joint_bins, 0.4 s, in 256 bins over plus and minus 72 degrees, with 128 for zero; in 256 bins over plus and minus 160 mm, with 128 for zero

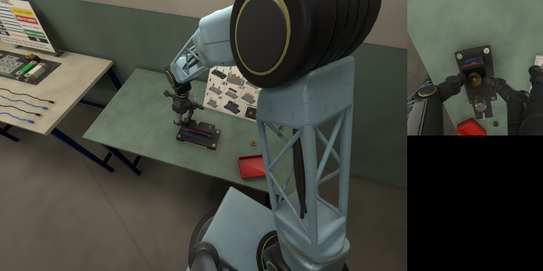R joints -56 33 7 103 -5 44 65, 374 579 143, 0 0 -100, 100 1 0, 34, tips 0 -30 176, 30 111 167, 0 27 178, -30 108 170. Torso joints 486. Camera -3 240 821, 43 27 -86, 53 -85 0

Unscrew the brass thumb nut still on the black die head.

115 128 110 128 142 128 188 41 128 132 128 128 135 123 128 124 128 128 136 120 128
